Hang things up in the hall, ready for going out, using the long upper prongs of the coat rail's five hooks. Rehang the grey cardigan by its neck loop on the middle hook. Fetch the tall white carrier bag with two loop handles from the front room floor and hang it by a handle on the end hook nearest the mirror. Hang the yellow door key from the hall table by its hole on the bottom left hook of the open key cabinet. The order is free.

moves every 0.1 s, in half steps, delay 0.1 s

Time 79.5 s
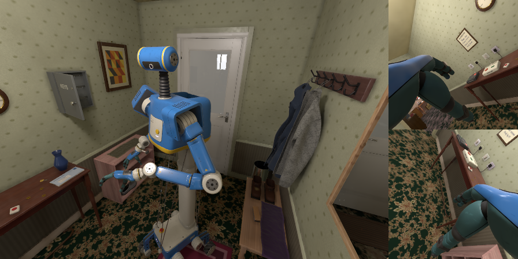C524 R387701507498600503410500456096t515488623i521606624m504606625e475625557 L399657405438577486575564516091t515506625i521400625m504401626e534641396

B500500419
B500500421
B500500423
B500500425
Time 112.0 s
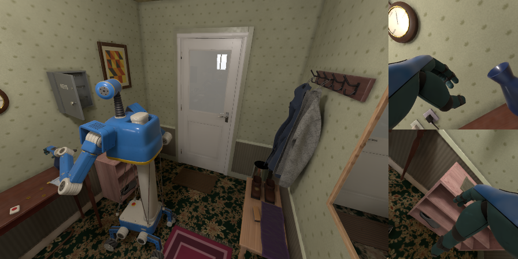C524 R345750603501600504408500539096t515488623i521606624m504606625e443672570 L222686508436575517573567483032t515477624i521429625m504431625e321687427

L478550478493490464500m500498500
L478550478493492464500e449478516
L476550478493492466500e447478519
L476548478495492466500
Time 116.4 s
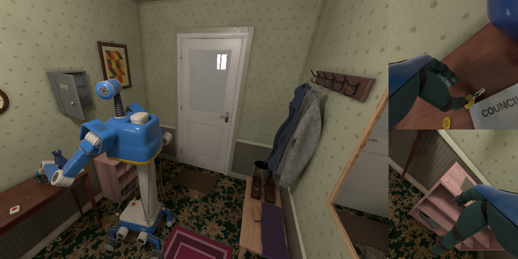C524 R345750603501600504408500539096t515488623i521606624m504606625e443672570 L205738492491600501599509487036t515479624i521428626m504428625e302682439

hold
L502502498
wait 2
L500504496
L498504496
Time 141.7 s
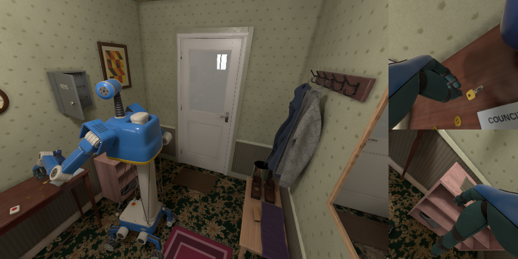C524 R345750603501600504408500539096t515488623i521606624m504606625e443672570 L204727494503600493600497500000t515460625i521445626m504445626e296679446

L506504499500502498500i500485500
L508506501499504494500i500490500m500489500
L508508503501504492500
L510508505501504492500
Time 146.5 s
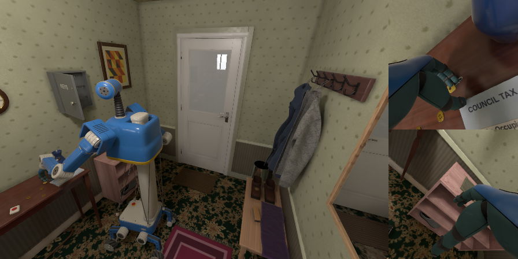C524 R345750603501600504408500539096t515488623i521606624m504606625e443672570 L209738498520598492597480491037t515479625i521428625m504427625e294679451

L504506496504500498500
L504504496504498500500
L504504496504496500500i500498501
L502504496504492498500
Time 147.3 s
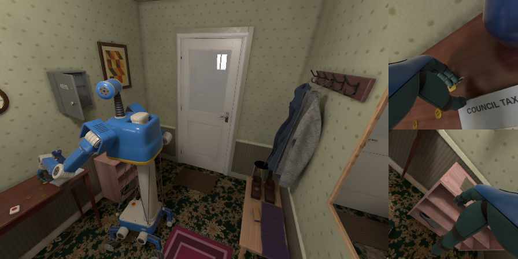C524 R345750603501600504408500539096t515488623i521606624m504606625e443672570 L209738497521598499598479504037t515479625i521428626m504427625e295679451

L501504492500464498500
L501506492500464498500
L501506494500466500500
L501506492500466500500
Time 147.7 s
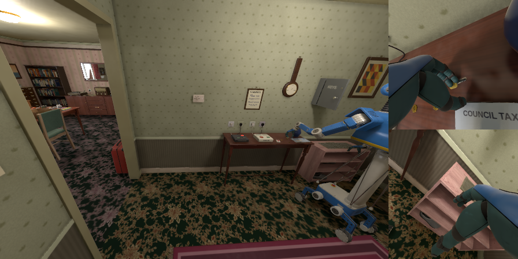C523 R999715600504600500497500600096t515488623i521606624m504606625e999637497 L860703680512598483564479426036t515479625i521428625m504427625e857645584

L492504497498466499500
L494504498498470499500
L497506497498478499500i500497500
L498506495500486500500
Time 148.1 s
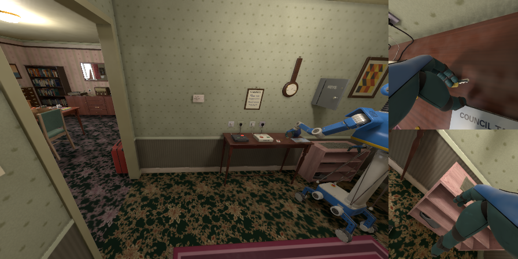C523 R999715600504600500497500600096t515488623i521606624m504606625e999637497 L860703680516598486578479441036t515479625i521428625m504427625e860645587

hold
Li500497501
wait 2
L499502497
L497502497
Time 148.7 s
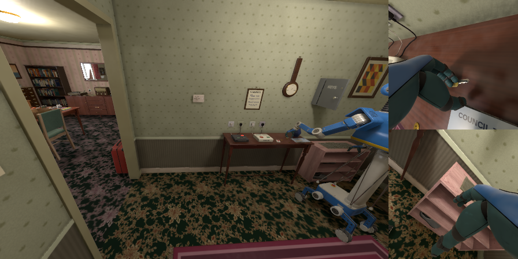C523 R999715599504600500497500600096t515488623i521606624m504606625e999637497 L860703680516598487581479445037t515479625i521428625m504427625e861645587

L497498497499504502500
L494496498501508503500t500494500i500504500m500505500
L494496500503518503500i500506500
L491498501504526506500t500494500i500507500m500505500
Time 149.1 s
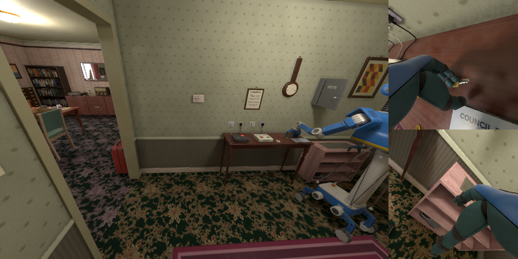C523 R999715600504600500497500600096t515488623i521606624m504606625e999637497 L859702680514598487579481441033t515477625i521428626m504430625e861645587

L489500502506532508500t500495500i500506500m500505500
L489500502507536509500t500497499i500503499m500501500
L489502502509536510500t501489497i500508498m500504499
L489504502509536510500t500497499i500504499m500501499
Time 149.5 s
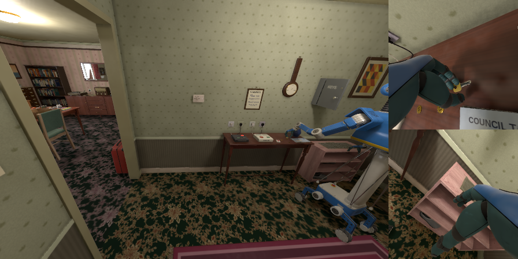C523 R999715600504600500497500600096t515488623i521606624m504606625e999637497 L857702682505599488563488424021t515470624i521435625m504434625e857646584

L489504502507536509500t501492498i500507499m500504499
L489502502508532507500t501488496i499508497m500505498
L491500501506524506500t500502501i500499501m500500501
L494502500503516503500t499508503i500494502
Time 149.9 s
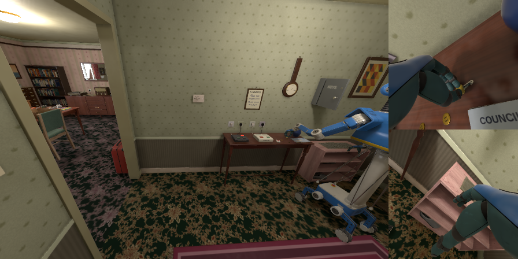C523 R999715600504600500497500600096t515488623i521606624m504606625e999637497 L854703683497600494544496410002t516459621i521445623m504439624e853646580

L496500499502510501500
hold
L499500497500500500500
Lt500501500i500499500
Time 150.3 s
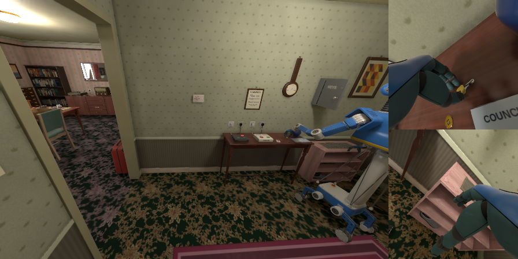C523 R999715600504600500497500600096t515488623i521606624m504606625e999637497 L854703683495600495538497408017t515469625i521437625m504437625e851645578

hold
L500502500
L499502502
L499504502
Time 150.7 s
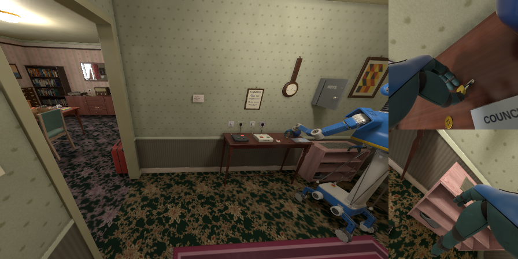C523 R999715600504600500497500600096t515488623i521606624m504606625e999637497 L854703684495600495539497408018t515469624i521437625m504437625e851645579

L497508501
L498508499
L499506497
hold
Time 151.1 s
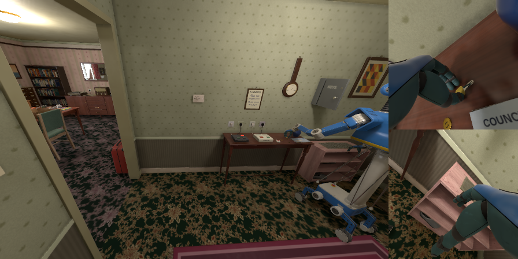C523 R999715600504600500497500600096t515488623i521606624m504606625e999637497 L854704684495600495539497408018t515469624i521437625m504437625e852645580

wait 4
L498504495
hold
hold
Lt500495500i500505500m500505500
hold
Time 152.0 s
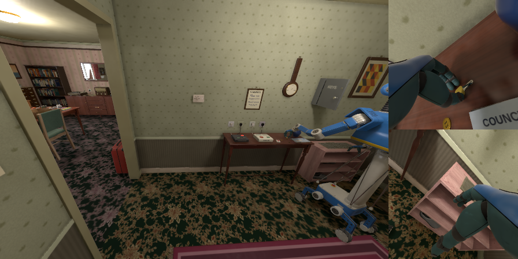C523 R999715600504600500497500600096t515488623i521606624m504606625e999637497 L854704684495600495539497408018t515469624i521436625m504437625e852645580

Li500506500
Lt500496499i500503499
Lt500492498i500506498m500502499
Lt499500500i500501500m500501500
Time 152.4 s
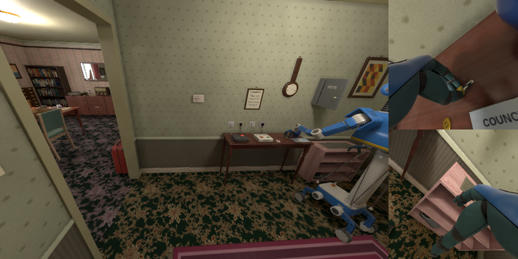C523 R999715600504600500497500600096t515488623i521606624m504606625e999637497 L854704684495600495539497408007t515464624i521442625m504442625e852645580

L499502497t500501500
Lt501497499i500501500m500501500
L499504497t500501500i500499500m500499500
hold
Lm500499500
hold
Li500498501
hold
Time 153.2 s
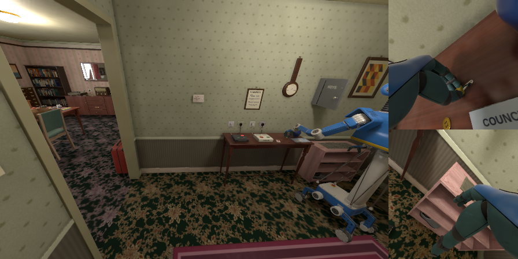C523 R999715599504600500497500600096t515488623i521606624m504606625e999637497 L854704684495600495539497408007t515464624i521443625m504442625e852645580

hold
Lt500496500i500504500m500505500
hold
Lt500496500i500505500m500505500
Lt500499500i500501500m500500499
Lt501495498i500503498m500501499
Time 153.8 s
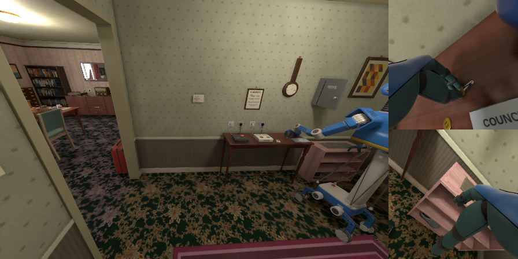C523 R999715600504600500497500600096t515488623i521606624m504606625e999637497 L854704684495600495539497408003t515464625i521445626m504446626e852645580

Lt501491497i500505498m500502499
hold
L499502497
hold
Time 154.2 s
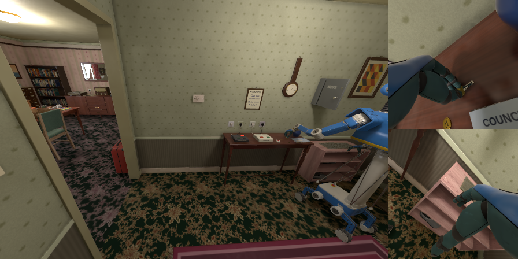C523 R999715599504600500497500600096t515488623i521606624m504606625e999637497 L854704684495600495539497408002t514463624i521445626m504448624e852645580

L499504497
hold
hold
L499504497500496500500
L497504497500492500500
